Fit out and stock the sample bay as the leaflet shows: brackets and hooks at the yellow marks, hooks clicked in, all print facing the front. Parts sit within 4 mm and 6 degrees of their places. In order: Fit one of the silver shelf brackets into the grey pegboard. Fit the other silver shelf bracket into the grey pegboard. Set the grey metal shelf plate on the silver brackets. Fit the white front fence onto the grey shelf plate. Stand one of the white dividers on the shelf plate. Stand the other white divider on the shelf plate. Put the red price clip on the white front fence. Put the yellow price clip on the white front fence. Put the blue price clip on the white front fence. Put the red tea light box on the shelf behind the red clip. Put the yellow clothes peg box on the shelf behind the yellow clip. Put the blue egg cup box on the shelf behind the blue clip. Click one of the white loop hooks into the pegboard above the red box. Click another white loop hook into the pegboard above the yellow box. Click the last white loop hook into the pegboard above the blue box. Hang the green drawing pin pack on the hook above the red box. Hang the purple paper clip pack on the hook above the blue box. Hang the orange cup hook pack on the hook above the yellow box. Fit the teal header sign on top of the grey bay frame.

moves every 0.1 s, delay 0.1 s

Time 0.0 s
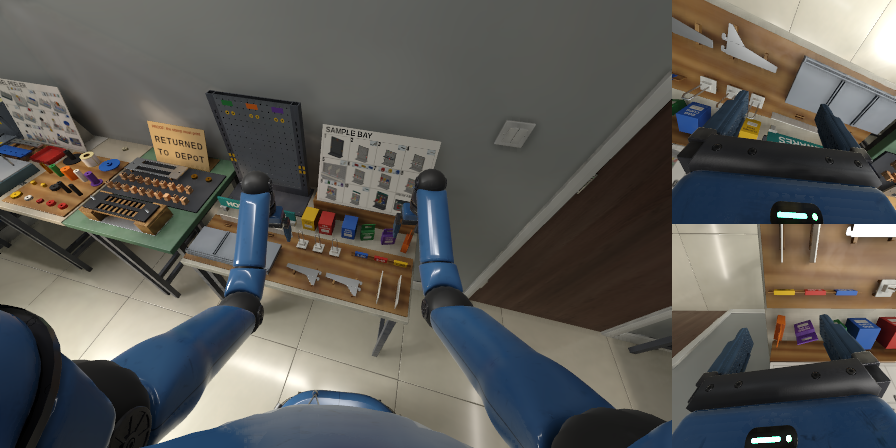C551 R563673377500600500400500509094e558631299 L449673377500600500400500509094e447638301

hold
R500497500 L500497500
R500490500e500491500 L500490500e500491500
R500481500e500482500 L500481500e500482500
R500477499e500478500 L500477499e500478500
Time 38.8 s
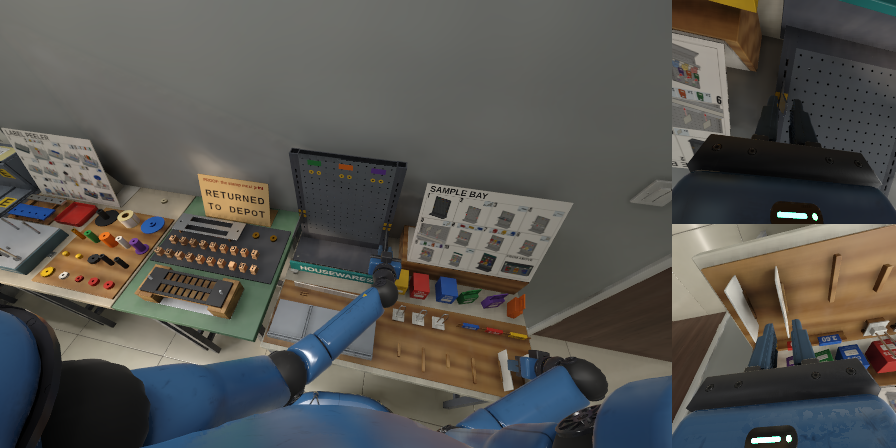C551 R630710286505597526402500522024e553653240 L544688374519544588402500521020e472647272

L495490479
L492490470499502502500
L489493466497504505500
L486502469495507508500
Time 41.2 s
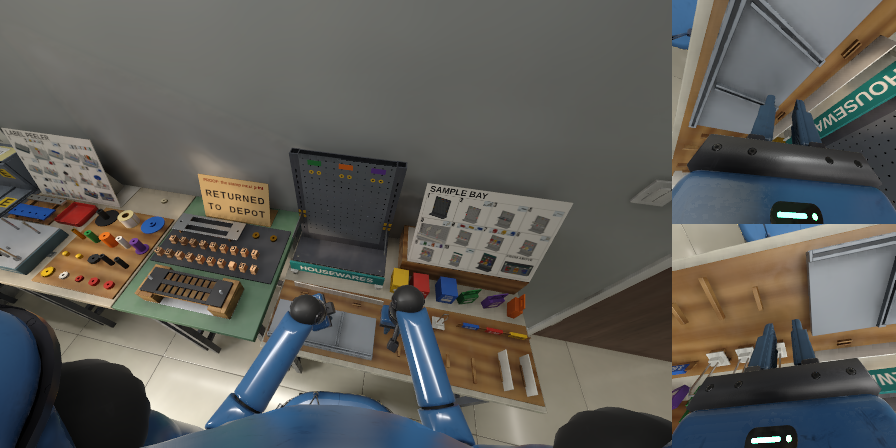C551 R541711313499600498402500521024e554653235 L491710325518594528476477594026e440653240

R447499510506501499500 L467503486493514510500
R448498508507501499500 L467502486493514509500
R450497507507500500500 L467501485493513508500
R462498504506500500500 L468500484492513508500
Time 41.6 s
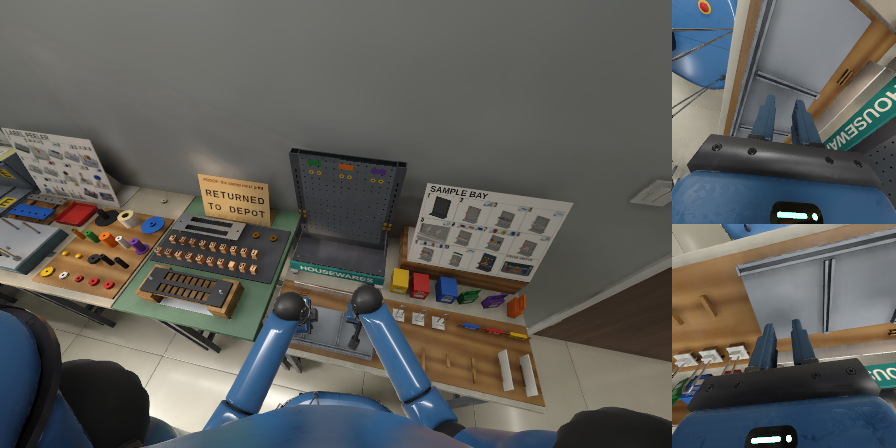C551 R518711317503600506403502522024e552653242 L476711320510598515500485599026e441652236

R475498502504500501500 L470500484492513507500
R485498501502500501500 L477500488494509505500
R491499500501500501500 L486499491496506503500
R495500500501500501500 L492499495497504502500
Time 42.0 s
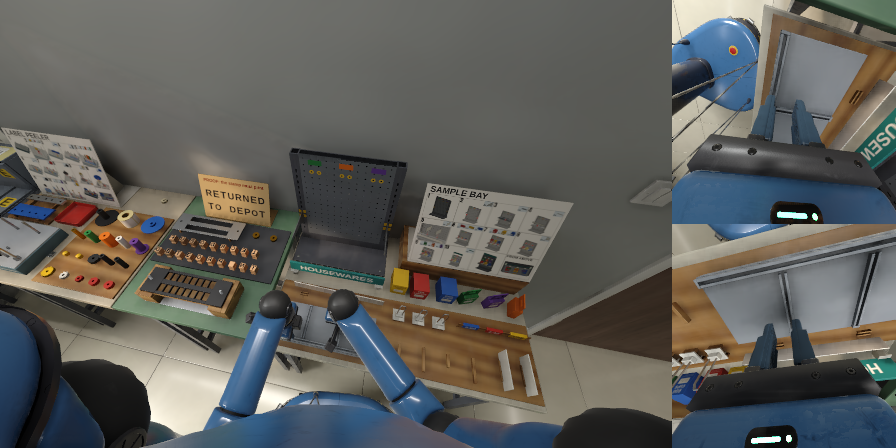C551 R506710318504599513403501522024e550653246 L464711313502600504518496598026e442652234

R496499500 L495500497498502501500
L497500499499501501500
L498500499
R499500501 L499500499
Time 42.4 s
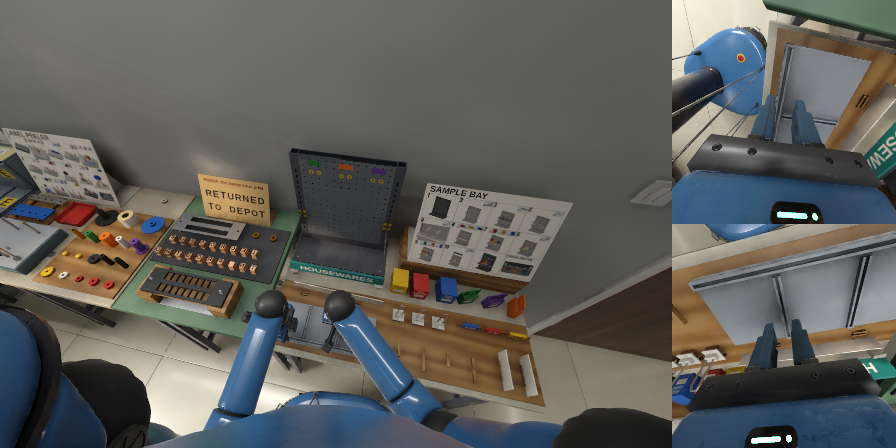C551 R504710318503599514403500523024e549653246 L461711312500600500522499597026e442652234

hold
R500500500
L500499500
hold
hold
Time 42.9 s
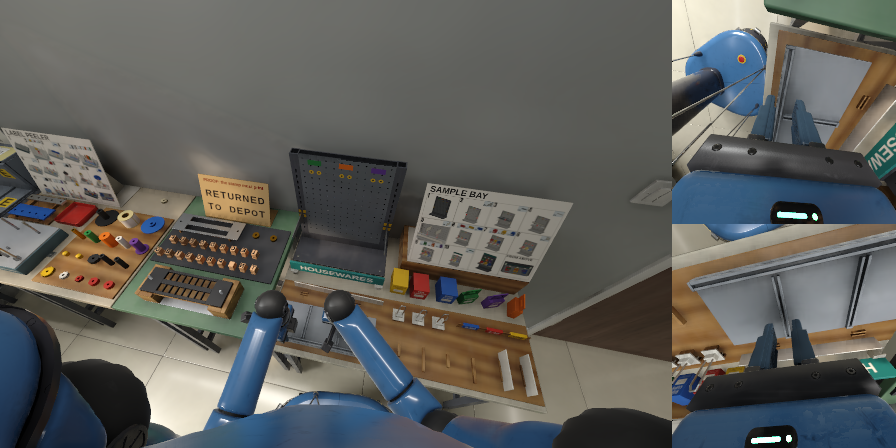C551 R504710318503599514403500522024e549653246 L461711311500600500523500597026e442652233

hold
R499513500 L499513499
R499526500500499499500 L498526499499499500500
R499527500 L499526499
R500520500 L500519500
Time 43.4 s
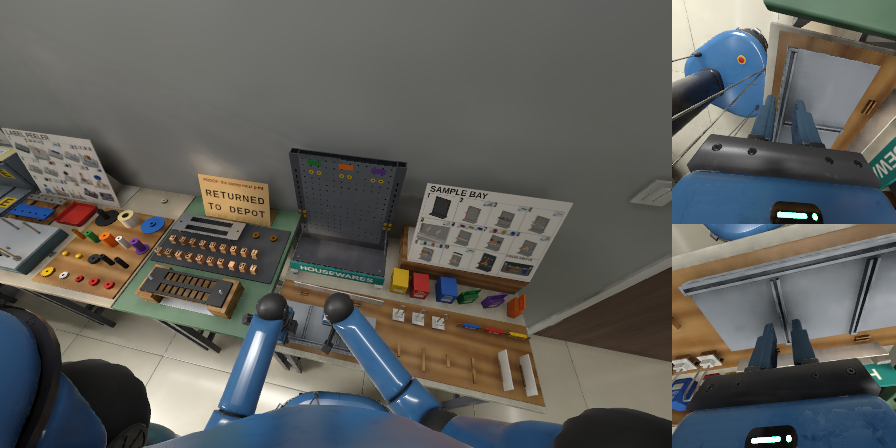C551 R503714319503599513403500522024e549653247 L460715311500600500522500597026e443652234

R500511500 L500510500
L500503500
L500500499
hold
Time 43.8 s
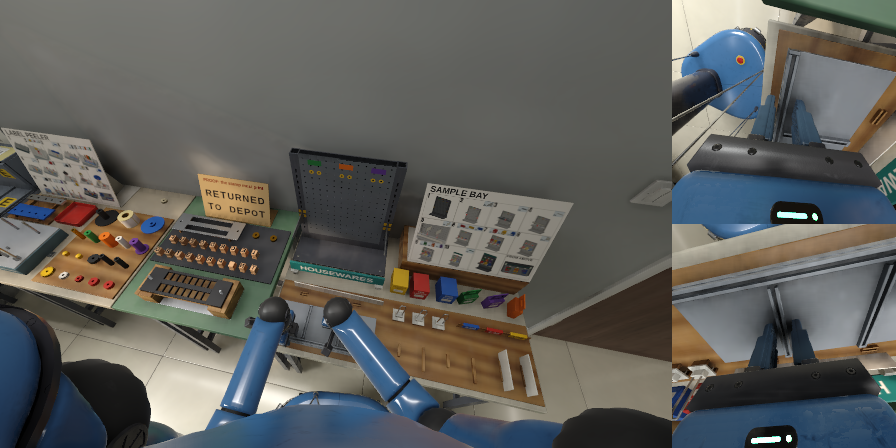C551 R503721319503599514402500522024e548653247 L460722311500600499522501598026e443652234

hold
hold
R501500500500500500476 L500500500500500500474
hold
R500499499
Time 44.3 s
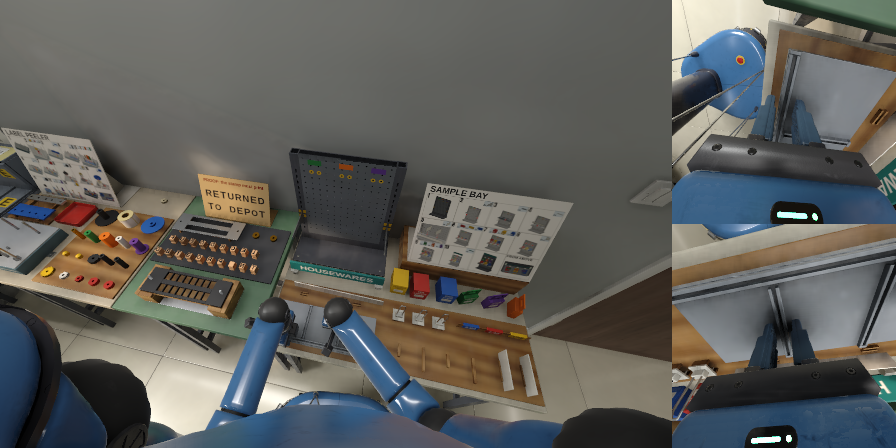C551 R504722318503599514402500522023e549653247 L460722311500600500522500598026e443652234

L500499500
hold
hold
hold
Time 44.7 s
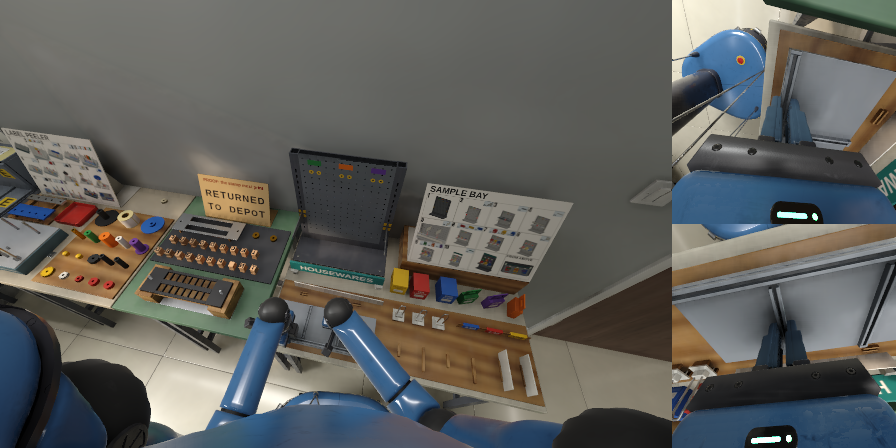C551 R503722318503599514402500522011e549653247 L460722311500600499522501598011e443652234

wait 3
R500488500 L500488500
R500475501 L500476502
R501464506501500500500 L502465506501500500500
R502458511502500500500 L503459512502500500500
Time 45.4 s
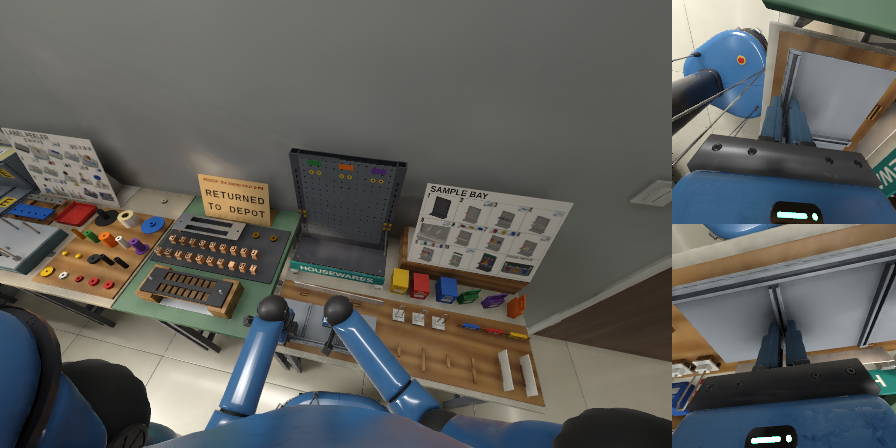C551 R504716318504599514402500522011e549653246 L460717311500600499522501598011e443652233

R504457519503500499500 L504459519503500499500
R505459526504500499500 L505462526504500499500
R506463531504500499500 L507465532504500499500
R507465535504500499500 L508469535505499499500
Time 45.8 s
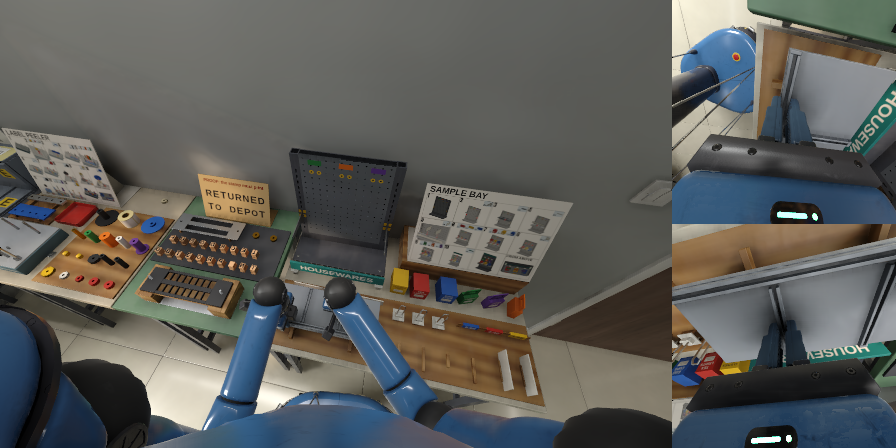C551 R505699327504598518402500522011e547653251 L462700319501600504522496597011e444653240

R508469538505500499500 L508473538505499499500
R508472539505500499500 L509476540505500499500
R508476541504500500500 L509479541504500499500
R509479543503500500500 L509481543504499500500
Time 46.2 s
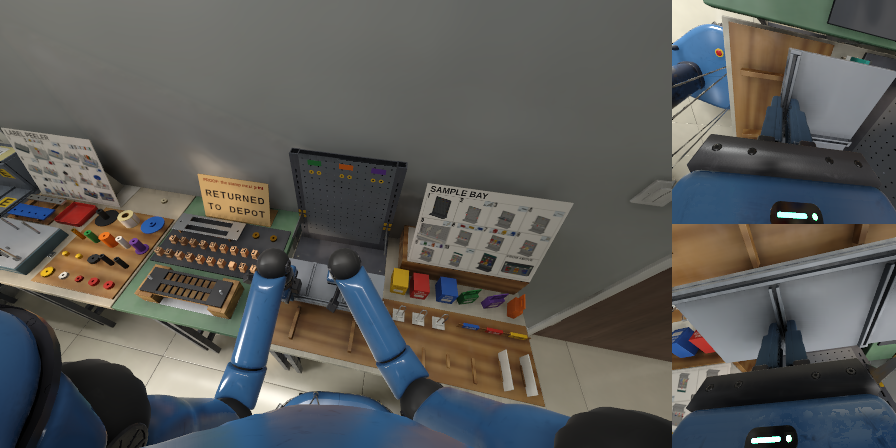C551 R509687340506597524403501522011e542650261 L465689333502600510522490597011e447653255

R509483545502500500500 L510485545
R509486546 L510488546501500500500
R509490547499500500500 L510490547499500500500
R509494547497500501500 L510492547497499501500
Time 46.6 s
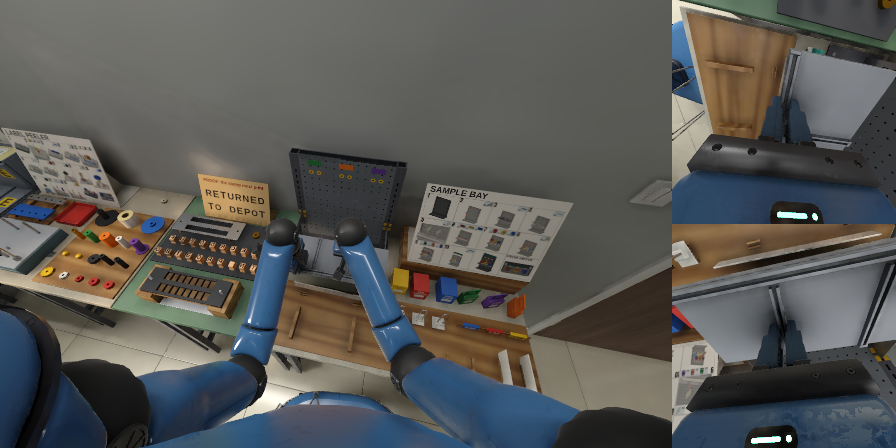C551 R514678362507596527403500522011e539645276 L470681355503599513522487597011e452650274

R509498546495500502500 L509495546495499501500
R509500543494500502500 L509497542494499501500
R506501532495500501500 L507498532495499501500
R504500520497500501500 L504498520497500501500
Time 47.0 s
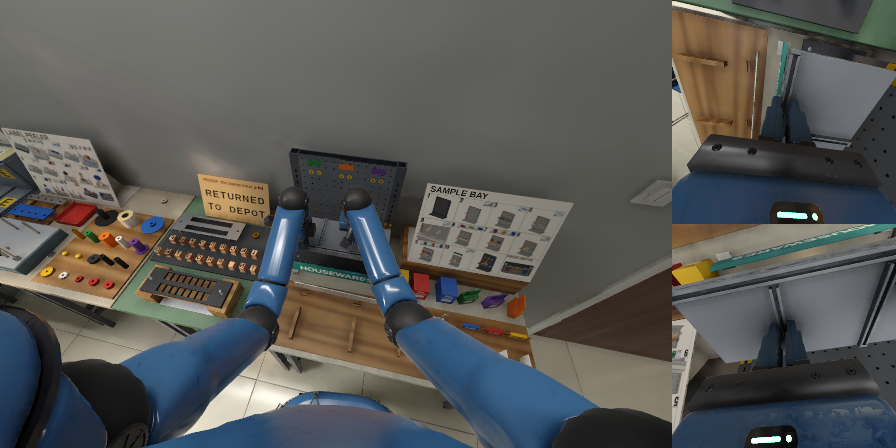C551 R518678382505598519403500522011e537633295 L475679375501600505522495597011e457640296

R501499510498500501500 L502498510
R501498505 L501498505500499500500
R500498502 L501498502500499500500
R500499502499500500500 L500498502
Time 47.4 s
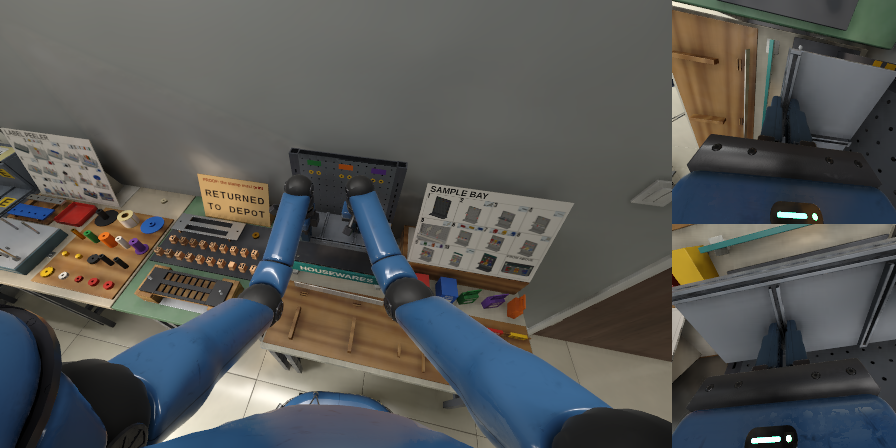C551 R519679389504599515403500522011e537626302 L476679382500600501522499597011e458635304

hold
R500499501 L501499501500500500500
R500499500500500500500 L500499500
R500498499
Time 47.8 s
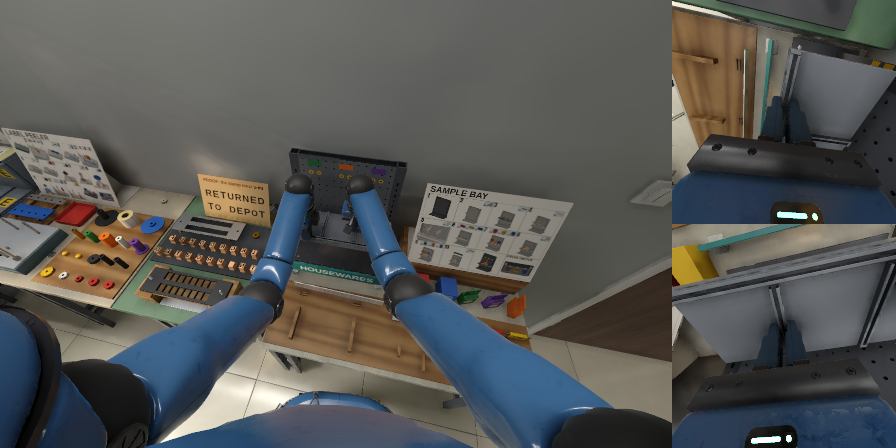C551 R519679390504599515403500522011e537625304 L476679382500600501522499598011e459634305

hold
L500499499
hold
hold
